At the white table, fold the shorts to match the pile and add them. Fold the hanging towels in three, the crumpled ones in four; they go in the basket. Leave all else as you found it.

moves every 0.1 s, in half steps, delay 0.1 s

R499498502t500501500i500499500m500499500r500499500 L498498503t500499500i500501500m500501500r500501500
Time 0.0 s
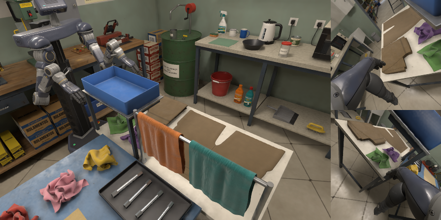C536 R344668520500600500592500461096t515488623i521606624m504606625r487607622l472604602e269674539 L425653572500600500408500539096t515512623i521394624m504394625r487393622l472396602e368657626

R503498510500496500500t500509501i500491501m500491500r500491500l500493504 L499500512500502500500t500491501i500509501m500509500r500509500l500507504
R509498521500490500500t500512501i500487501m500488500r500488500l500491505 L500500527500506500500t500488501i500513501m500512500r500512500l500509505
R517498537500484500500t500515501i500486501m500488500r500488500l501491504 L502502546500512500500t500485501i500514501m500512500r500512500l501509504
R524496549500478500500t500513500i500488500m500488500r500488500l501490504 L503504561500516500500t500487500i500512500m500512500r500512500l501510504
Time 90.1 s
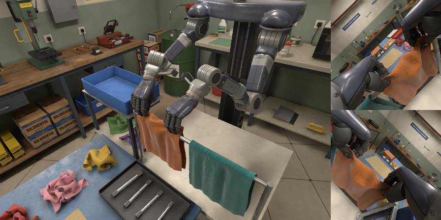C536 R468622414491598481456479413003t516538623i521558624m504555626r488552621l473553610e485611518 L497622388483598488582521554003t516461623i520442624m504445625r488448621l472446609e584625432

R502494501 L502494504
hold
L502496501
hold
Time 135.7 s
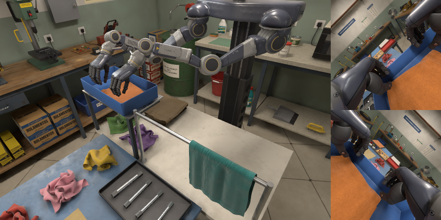C536 R409613475490598482454479413021t515529624i521565625m504565625r488566621l473568610e475608549 L437612447483598488581521555022t515471624i521435625m504435625r488434621l472433609e543591459

R506470502496500502500 L514468501
R508470503496500502500 L518472503498500503500
R508470503496500502500 L518470503496500505500
R509472504496500502500 L519474501498500503500
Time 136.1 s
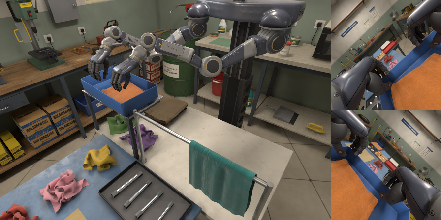C536 R409606475489597479455476414021t515529624i521565625m504565625r488566621l473568610e475606549 L440606447481597486580524555022t515471624i521435625m504435625r488434621l472433609e544592458

R509474504496500502500 L519476501498500503500
R508480503496500502500 L517480500498500503500
R508486503 L514486501
R506492502499500502500 L509492501
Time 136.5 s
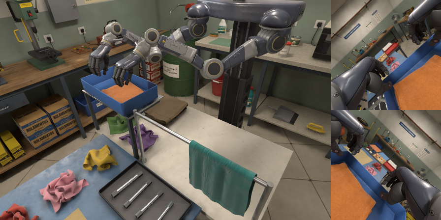C536 R410601476488596476455473415021t515529624i521565625m504565625r488566621l473568610e474606549 L443601447478596484580527554022t515471624i521435625m504435625r488434621l472433609e545594456

hold
hold
hold
hold
hold
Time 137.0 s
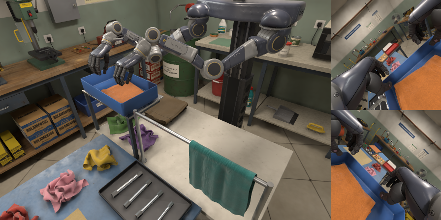C536 R411600476487596476455472415021t515529624i521565625m504565625r488566621l473568610e474606549 L443600447478596484580527554022t515471624i521435625m504435625r488434621l472433609e545594456

hold
R506498499
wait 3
R517496490t500491500i500508500m500508500r500508500l500508500 L519498491500500503500t500509500i500491500m500492500r500492500l500491500
R533496482499498502500t500484500i500515500m500515500r500515500l500513500 L533498482t500516500i500485500m500485500r500488500l500485500
R551498470496498502500r500512500l500512499 L550500472498502503500r500488500
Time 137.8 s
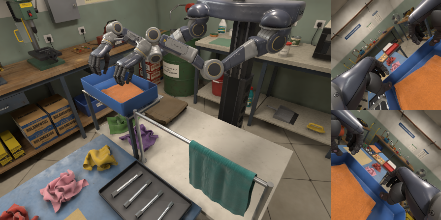C536 R412600475487596475455472415025t515527624i521567625m504567625r488568621l473570610e475606549 L444600447477596484579528554025t515473624i521433625m504433625r488432622l472430609e546596455

R561498463r500507500l500508499 L560498465r500492500
R569498459496500502500e513520492 L569500459498500503500e537544460
R573498457496498502500 L572498456498500503500
R574500455496498502500r500501500 L572500456498502503500
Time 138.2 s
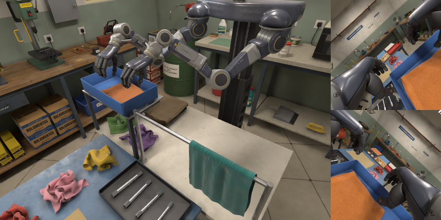C536 R423600468486595473456469415052t515513624i521580625m504580625r488580622l472583609e478611548 L456600439475595483579531553052t515487624i521420625m504420625r488420622l472418609e553605448

R574500452 L570498454498502503500
R572498451497500500500 L570500454
R571496450496498502500 L570500452499500502500
R569498449496498502500 L569500449498500503500
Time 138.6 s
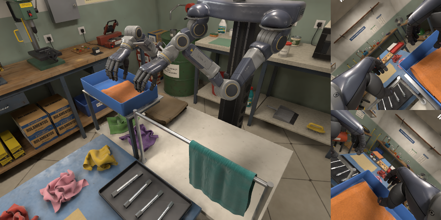C536 R439600457485594471457467416052t515513624i521580625m504580625r487581622l472583609e481615543 L471600429472594482579533552052t515487624i521420625m504420625r488419622l472418609e563614442

R568500448 L566498449
R568500448497500500500e507502470 L566500449499500502500
R570500447496500502500e507500470 L566500446499500502500
R570500447 L566500446499500502500
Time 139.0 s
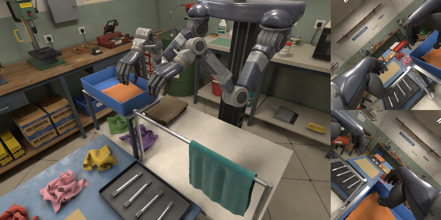C536 R453600445484594468458465416052t515513624i521580625m504580625r487581622l472583609e483617537 L485600417470593481578536551052t515487624i521420625m504420625r488419622l472418609e572621438

R568500448496500502500 L568500448498500503500
R568502448 L568502448
R568502448497500500500 L568502448499500502500
R568502448497500500500 L566502446499500502500
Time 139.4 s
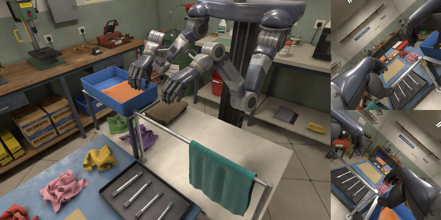C536 R468601433483593466458462417052t515513624i521580625m504580625r487581622l472583609e485617529 L499601405468592479577538551052t515487624i521420625m504420625r488419622l472418609e582626436

R566502446 L565502448499500502500
R566502446498500503500e512488457 L565504448499500502500
R568502448e512486457 L565504448
R565502448497500500500 L565504448499500502500
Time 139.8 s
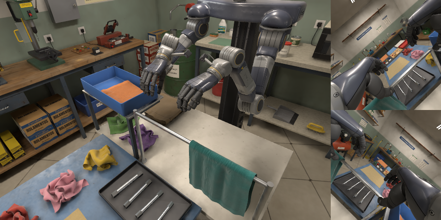C536 R482602421482592465459461418052t515513624i521580625m504580625r487581622l472583609e488615519 L513602393467592479577540550052t515487624i521420625m504420625r488419622l472418609e590629434

R565504448 L565502448
R565504448 L563502447e534502487
R566504446 L563504447
R568504440 L567506442
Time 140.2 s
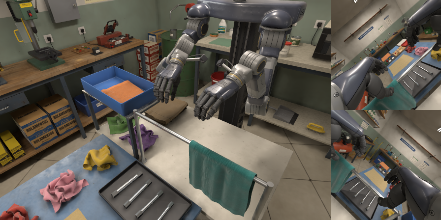C536 R496603408482592464459460418052t515513624i521580625m504580625r487581622l472583609e493612508 L527602381466591478576541550052t515487624i521420625m504420625r488419622l472418609e597630433

R571504436 L570506437
R573506430e541466441 L570506430
R571508426500500500500e545462441 L570508427
R563510430e549464446 L563510430500500497500
